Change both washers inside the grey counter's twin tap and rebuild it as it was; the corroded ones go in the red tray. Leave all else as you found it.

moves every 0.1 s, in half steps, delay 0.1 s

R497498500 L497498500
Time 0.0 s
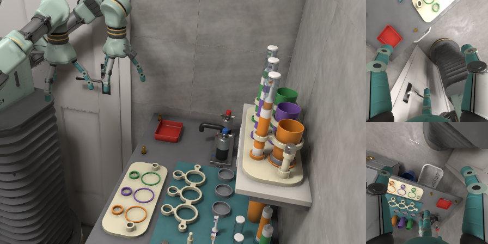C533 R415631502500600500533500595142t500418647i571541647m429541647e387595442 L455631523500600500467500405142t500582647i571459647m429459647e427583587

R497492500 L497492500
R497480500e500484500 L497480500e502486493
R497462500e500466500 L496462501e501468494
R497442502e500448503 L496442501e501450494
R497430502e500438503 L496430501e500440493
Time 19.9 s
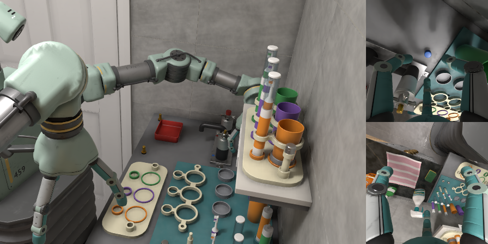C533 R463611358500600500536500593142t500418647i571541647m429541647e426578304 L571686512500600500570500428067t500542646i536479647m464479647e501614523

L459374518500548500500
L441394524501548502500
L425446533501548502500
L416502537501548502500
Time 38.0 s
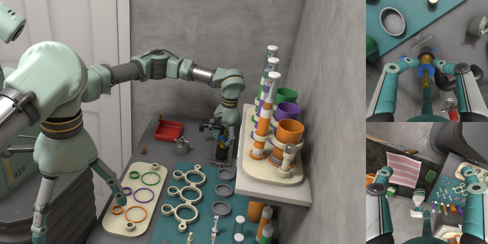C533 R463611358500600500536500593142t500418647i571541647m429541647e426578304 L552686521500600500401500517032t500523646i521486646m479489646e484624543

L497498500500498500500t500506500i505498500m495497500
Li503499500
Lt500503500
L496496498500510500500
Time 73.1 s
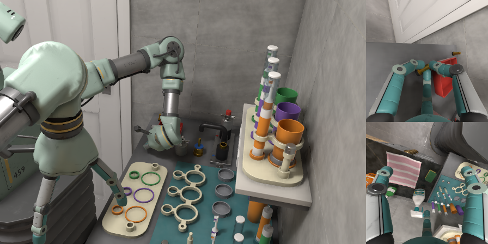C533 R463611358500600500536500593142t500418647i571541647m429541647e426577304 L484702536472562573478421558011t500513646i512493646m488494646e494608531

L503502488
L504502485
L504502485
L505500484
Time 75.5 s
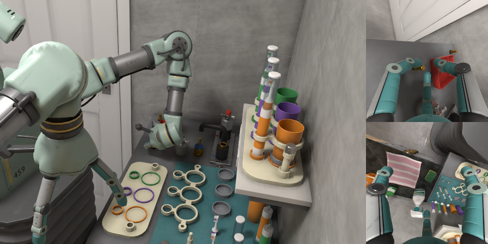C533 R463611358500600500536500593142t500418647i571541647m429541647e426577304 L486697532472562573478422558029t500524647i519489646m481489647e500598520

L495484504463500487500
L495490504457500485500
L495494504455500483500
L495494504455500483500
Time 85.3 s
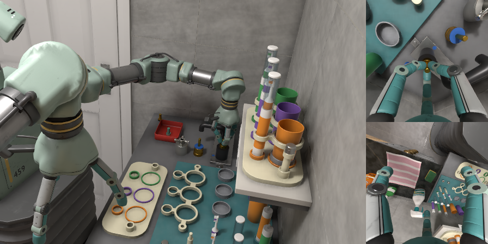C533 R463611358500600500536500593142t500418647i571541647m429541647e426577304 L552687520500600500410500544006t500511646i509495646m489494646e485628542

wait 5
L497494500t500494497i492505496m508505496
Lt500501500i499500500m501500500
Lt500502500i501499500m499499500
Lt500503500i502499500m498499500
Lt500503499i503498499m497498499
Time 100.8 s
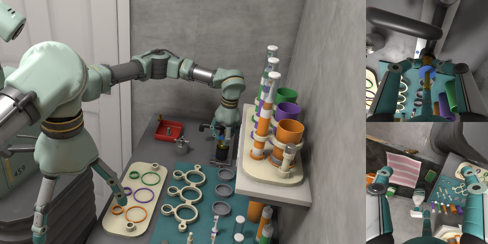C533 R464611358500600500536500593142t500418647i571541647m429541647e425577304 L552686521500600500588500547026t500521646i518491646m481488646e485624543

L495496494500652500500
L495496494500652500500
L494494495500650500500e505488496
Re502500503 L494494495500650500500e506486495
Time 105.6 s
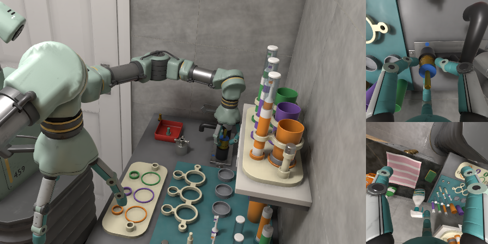C533 R463611358500600500536500593142t500418647i571541647m429541647e425577304 L552686520500600500460500591038t500527646i523487646m477487646e485626542

L497498500500398500500t500496500i496502500m504502500
L497496500500434500500t500496500i496502500m504502500
L497496500t500496500i496502500m499500500
Lt500499500i499501500m501502500
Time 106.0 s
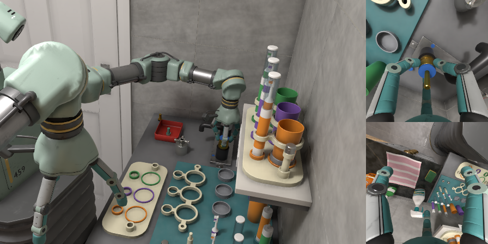C533 R463611358500600500536500593142t500418647i571541647m429541647e425577304 L552686520500600500419500558031t500523647i520488647m480486647e485627542

L496496498500500500500t500492497i490506495m510508495
L496498498500526500500t500486494i482511490m520513490
L496498498500554500500t500485493i481511489m520513489
L496496498500592500500
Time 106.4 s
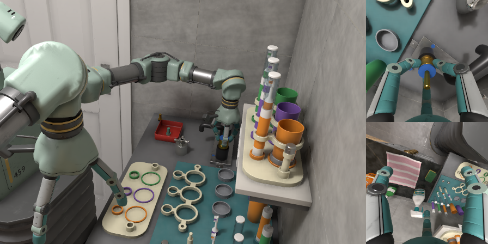C533 R463611358500600500536500593142t500418647i571541647m429541647e425577304 L552686520500600500420500560028t500522646i518489646m481488646e485627542

L496496498500620500500i483511491
L497496500500640500500i484511491
L497496500500648500500
L497496500499650498500
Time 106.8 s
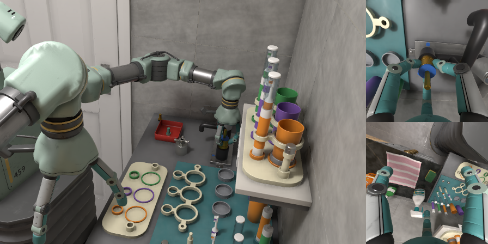C533 R463611358500600500536500593142t500418647i571541647m429541647e425577304 L552687520500600500460500592027t500521646i517489646m480488646e485626542

L496496498499650498500
L496496498500652500500
L496496498500652500500
L498496497500652500500
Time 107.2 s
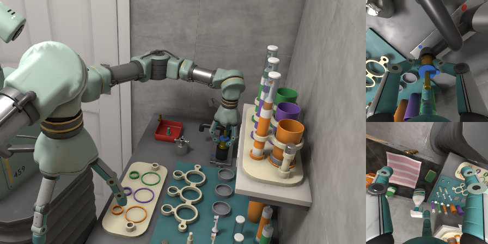C533 R463611358500600500536500593142t500418647i571541647m429541647e425577304 L552687521500600500546500589027t500522646i517489646m480488646e485625543

L498496497500650500500t500485493i483512490m521511489
L498496497500650500500t500482491i480513488m523512487
L498496497500652500500t500480490i478514486m525514485
L496496498500652500500t500486493i484511491m518510490
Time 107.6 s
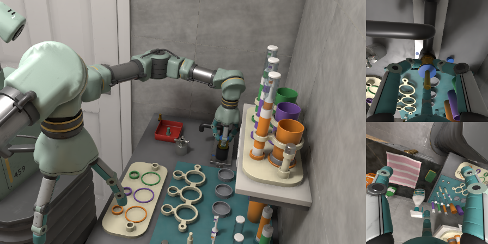C533 R463611358500600500536500593142t500418647i571541647m429541647e425577304 L552687521500600500596500529027t500522646i518489646m482488646e485624543

L496496498500652500500t500484492i481512489m520512488e505488496
L496496498500652500500t500482491i479514487m522514486
L496496498500652500500t500479490i476515485m525515485
L496496498500652500500
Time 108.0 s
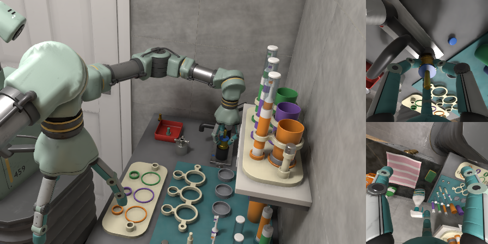C533 R463611358500600500536500593142t500418647i571541647m429541647e425577304 L552687521500600500588500452027t500522646i518490646m482488646e485622543

L496496498500652500500
L495496496500650500500m524515485
L495496496500650500500
L495494496500650500500
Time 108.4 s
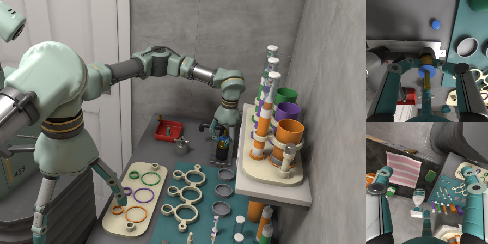C533 R464611358500600500536500593142t500418647i571541647m429541647e425577304 L553687521500600500526500404027t500521646i518490646m482488646e485621542

L495496496500652500500
L496494498500652500500
L496496498500648500500t500485493i481512490m519512490
L496494498500622500500t500495498i493504497m507504497
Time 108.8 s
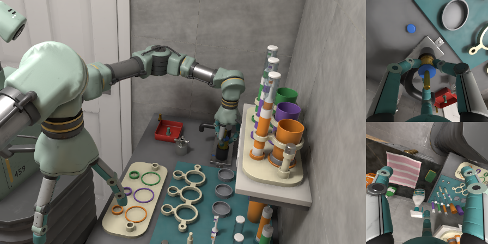C533 R464611358500600500536500593142t500418647i571541647m429541647e425577304 L553687520500600500449500414027t500521646i518489646m482487646e485620543

L496496498500592500500t500501500i501500500m499500500
L496496498501554502500t500502500i502499500m499499500
Lt500503500i503499500m498499500
L496496498500510500500t500504500i504499500m498498500
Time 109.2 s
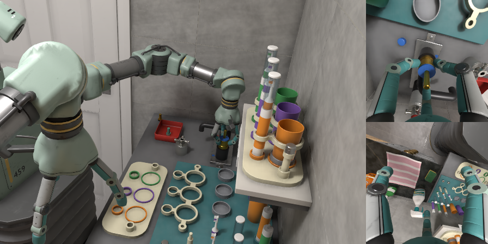C533 R463611358500600500536500593142t500418647i571541647m429541647e425577304 L552687520500600500415500448032t500523646i520487646m480486647e485619542

Lt500506500i506498499m495498499
Li505498500m496499500
Li503499500
L497496500500496500500m498500500
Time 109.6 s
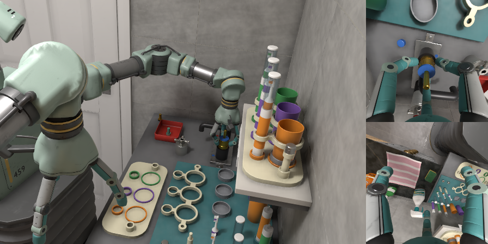C533 R463611358500600500536500593142t500418647i571541647m429541647e425577304 L552687520500600500414500450042t500529646i525485646m476485646e485619542

L497496500500474500500m499500500
L497496500500444500500
L497496500500408500500
L497496500500380500500
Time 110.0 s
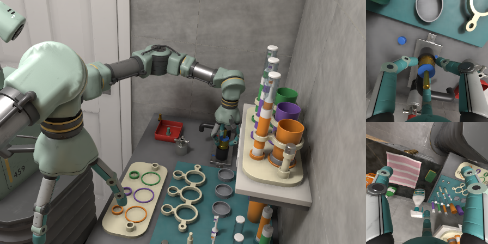C533 R463611358500600500536500593142t500418647i571541647m429541647e425577304 L552687520500600500422500437043t500529646i526485646m475485646e485620542

L497496500500364500500e505502496
L497496500500356500500
L496496498500352500500
L496496498500350500500
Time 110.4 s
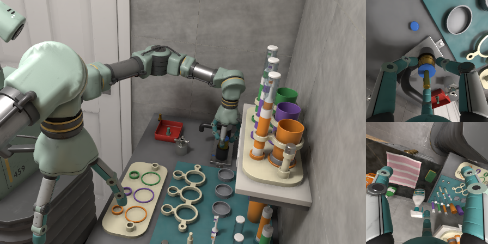C533 R463611358500600500536500593142t500418647i571541647m429541647e425577304 L552687520500600500481500402043t500529646i526485646m475485646e485620542

L496498498500350500500
L497498500500350500500
L497496500500350500500
L497496500501350502500
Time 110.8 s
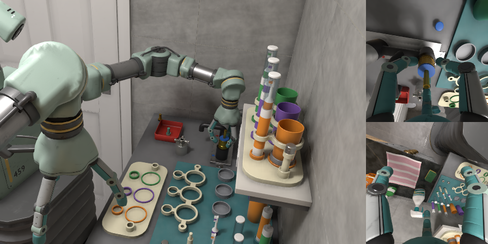C533 R463611358500600500536500593142t500418647i571541647m429541647e425577304 L552687520500600499557500418043t500529646i526485646m475485646e485621543

L496496498500352500500
L496496498500352500500
L496496498502352499500
L497496500500350500500
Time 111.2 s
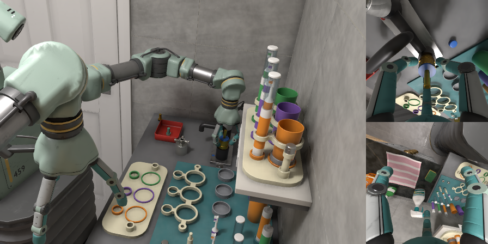C533 R463611358500600500536500593142t500418647i571541647m429541647e425577304 L552687520500600500598500482043t500529646i526485646m475485646e485623543

L497496500500350500500
L499498498500350500500e510504493
L499496498500350500500
L498496497500350500500
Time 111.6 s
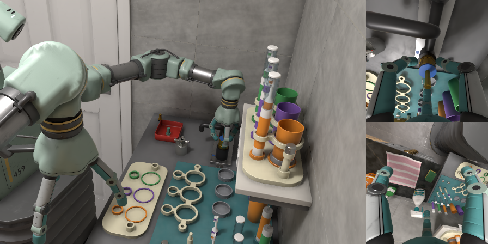C533 R463611358500600500536500593142t500418647i571541647m429541647e425577304 L552687520500600500587500549043t500529646i526485646m475485646e485624543

L497496500500350500500
L496496498500352500500
L497496500500352500500
L497496500500352500500
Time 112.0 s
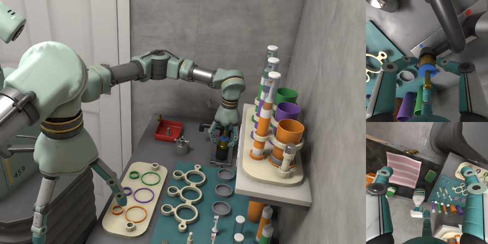C533 R463611358500600500536500593142t500418647i571541647m429541647e425577304 L552687520500600500517500599043t500529646i526485646m475485646e485625543

L497496500500350500500
L496498498500354500500t500497500i497502500m503502500
L496498498500372500500i496502500m504503500
L496498498500398500500t500496500
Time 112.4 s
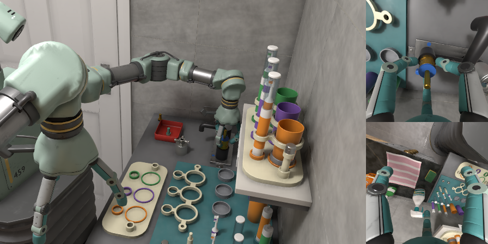C533 R463611358500600500536500593142t500418647i571541647m429541647e425577304 L552687520500600500443500582041t500528646i525486646m476486646e485626542

L497496500500434500500t500496500i496502500m504502500
Li496502500m504502500
L497496500500486500500t500496500m504502500
Lt500501500i496502500m500501500
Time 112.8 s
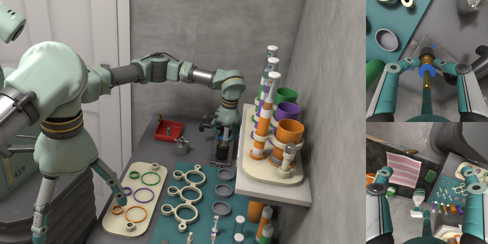C533 R463611358500600500536500593142t500418647i571541647m429541647e425577304 L552687520500600500417500556032t500524646i520488646m479488647e485627542

Lt500496499i494504498m507505497
Lt500483492i478512488m523514487
L497496500500504500500t500479490i475514484m527516483
L497496500500528500500t500479489i475514483m527516482
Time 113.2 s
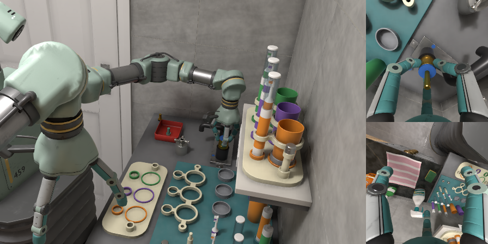C533 R463611358500600500536500593142t500418647i571541647m429541647e425577304 L552687520500600500417500555028t500522646i518490646m481489646e485627542

L497496500500556500500t500479489i473515482m529516481
L497496500500594500500
L497494500500622500500
L497494500500642500500i473514483
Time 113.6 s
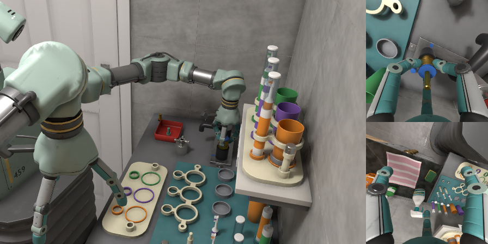C533 R463611358500600500536500593142t500418647i571541647m429541647e425577304 L552687520500600500437500578027t500522645i518491646m481489646e485627542

L496494498500650500500
L496496498499652498500
L496496498499654498500
L498494497500654500500
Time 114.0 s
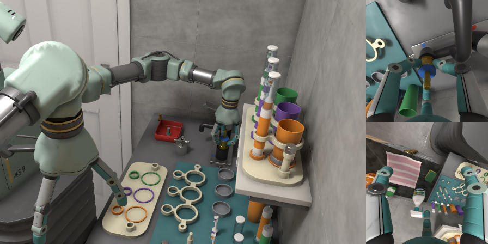C533 R464611358500600500536500593142t500418647i571541647m429541647e425577304 L552687521500600500509500600027t500522645i518491646m481489646e485626542

L498494497500654500500
L498494497500654500500
L498494497500654500500t500476487i469515479m531519478e506486495
L496494498500654500500t500473485i466516475m534521474
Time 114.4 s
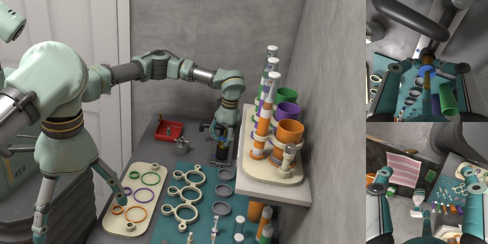C533 R464611358500600500536500593142t500418647i571541647m429541647e425577304 L552687521500600500579500562027t500522645i518491646m481489646e485624542

L495494496500654500500t500470482i463518470m537523469
L496494495500654500500i464518471
L496494495500652500500
L495494496500644500500
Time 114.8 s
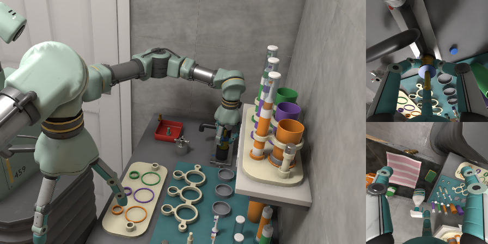C533 R464611358500600500536500593142t500418647i571541647m429541647e425577304 L553687521500600500599500485026t500521645i518491645m481489646e485622542

L495494496500632500500
L495494496500608500500
L495494496500584500500
L494494495500566500500
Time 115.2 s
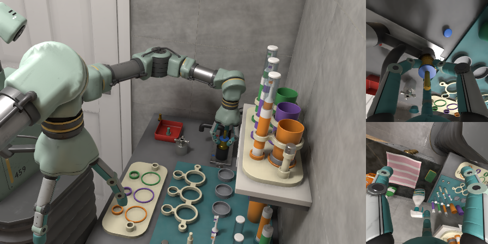C533 R464611358500600500536500593142t500418647i571541647m429541647e425577304 L553687521500600500568500427026t500521645i517490645m481490646e485622542

L492494496500558500500
L492494496500556500500t500471483m539520470
L493494498498554501500
L493494498498552501500i467524471m540516469
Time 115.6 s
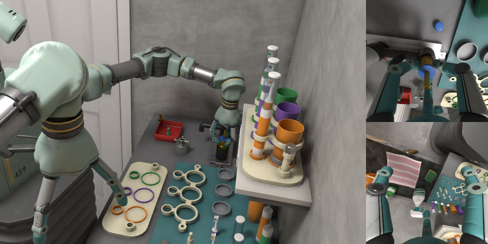C533 R464611358500600500536500593142t500418647i571541647m429541647e425577304 L553687520500600500542500409026t500521645i515486645m479494646e485621542

L493494498500552500500i468526471m541514469
L493494498500552500500i470528471m542512469
L493494498500554500500
L493494498500554500500i471530472m543510470
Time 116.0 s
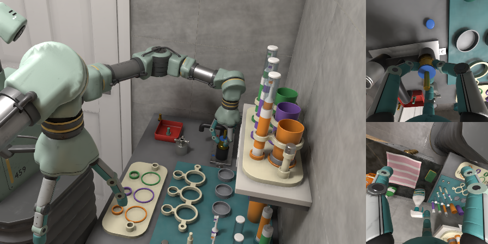C533 R464611358500600500536500593142t500418647i571541647m429541647e425577304 L553687520500600500516500401026t500520645i513484645m479496645e485621542

L494494499500552500500i472531471m544509469
L494494499500544500500
L494494499500534500500t499473484i473534471m544506470
L494494499500526500500
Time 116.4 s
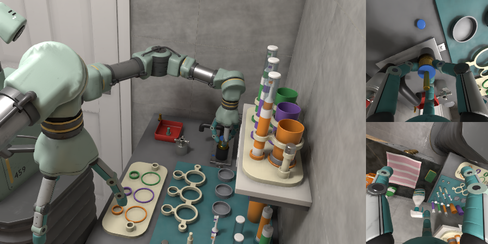C533 R463611358500600500536500593142t500418647i571541647m429541647e425577304 L553687520500600500490500400026t500520644i512482645m479498645e485621542

L497496500500494500500t499473484i475537470m545503470
Lt499473484i475538469m546501470
Lt499473484i477539470m546500470
Lt499473484i476540470m546500470
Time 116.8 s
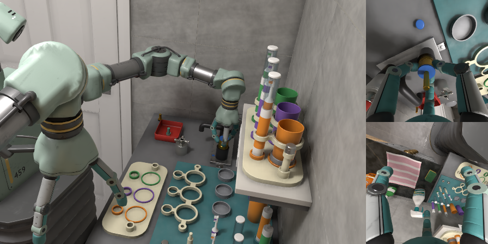C533 R463611358500600500536500593142t500418647i571541647m429541647e425577304 L552687520500600500491500400026t500520645i512482645m479497645e485621542

Lt499473484i476540469m546499470
L497496500500500500500t499481490i477529478m536503479
L497496500500490500500t500495498i495507497m508501497
L497496500500482500500t500501500i501499500m499500500
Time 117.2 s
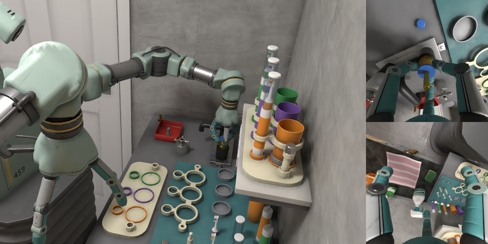C533 R463611358500600500536500593142t500418647i571541647m429541647e425577304 L552687520500600500493500400026t500520645i513483645m479497645e485621542

L496496498500482500500t500502500i502499500m498499500
Lt500503500i503499500m498498500
Lt500505500i506498500m495495500
L497492500t500507501i508499501m495493501
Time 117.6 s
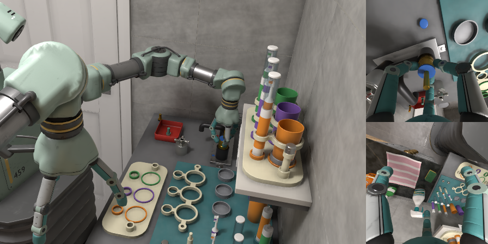C533 R463611358500600500536500593142t500418647i571541647m429541647e425577304 L552687520500600500501500400032t500523645i516481645m476496645e485621542

L497474500t500515501i516497501m490488501
L497452500t500513501i515498501m490488501
L496432498t500510501i512499501
L492420499m496494500
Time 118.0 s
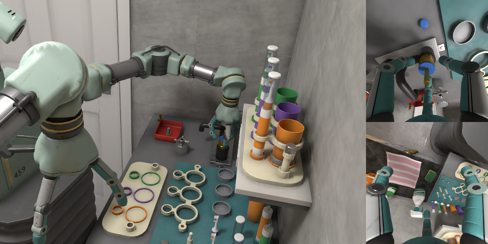C533 R463611358500600500536500593142t500418647i571541647m429541647e425577304 L553684520500600500501500400059t500538646i531479646m467484647e485620542

L475406503t500502500
L451402508i502500500
L419414515t500501500
L393438519
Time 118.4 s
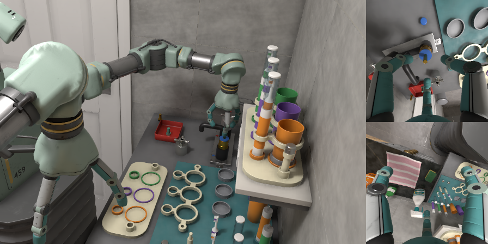C533 R464611358500600500536500593142t500418647i571541647m429541647e425577304 L549670521500600500501500400065t500540646i535479647m464480647e483616544

L374470525
L369500524
L372532524
L382558522
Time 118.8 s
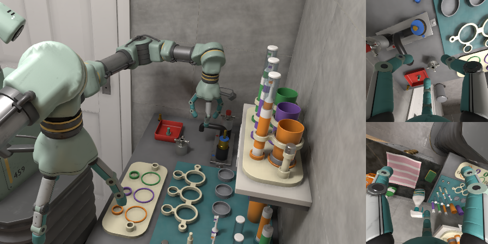C533 R463611358500600500536500593142t500418647i571541647m429541647e425577304 L531666525500600500501500400066t500541647i536479647m464480647e470617554

L400584519501500502500
L421598513
L446598507
L468582504500500500500
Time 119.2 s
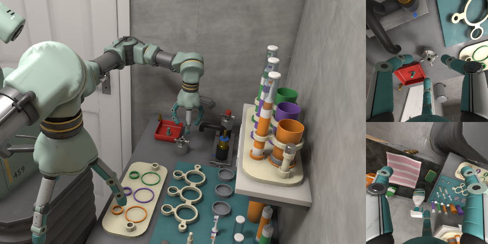C533 R463611358500600500536500593142t500418647i571541647m429541647e425577304 L516679528500600501501501400066t500541647i536479647m464480647e455621561

L484554499
hold
L496506498
hold
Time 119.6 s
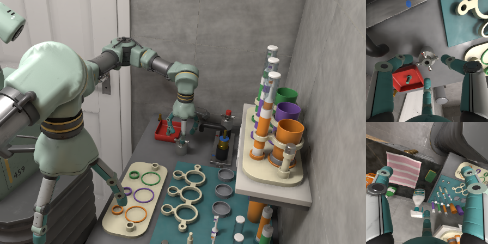C533 R464611358500600500536500593142t500418647i571541647m429541647e425577304 L513688528500600500501500400066t500541647i536479647m464480647e452622562

hold
L497520500e503506498
L497542500e506508495
L497560500e511510495
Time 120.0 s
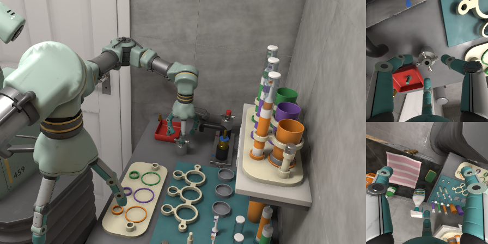C533 R463611358500600500536500593142t500418647i571541647m429541647e425577304 L513689528500600500501500400066t500541647i536479647m464480647e452622562

L500560500t500496500i496502500m504502500
L497554500t500495500i496503500
L497546500t500495500i496503500m504502500
L496532498t500495500i495503500m504502500
